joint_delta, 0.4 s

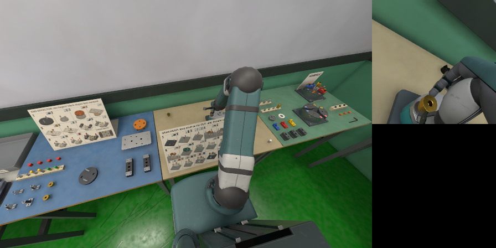R joints 19 41 108 -6 0, 612 -172 99, 0 0 -100, 94 -33 0, 18, tips 15 24 125, 16 69 125, 7 45 69. Torso joints 694. Base. Camera 13 158 818, 59 -12 -80, -20 -98 0

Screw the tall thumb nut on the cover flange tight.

R500500500500500488t484509499i516491499m500500500 B500500500
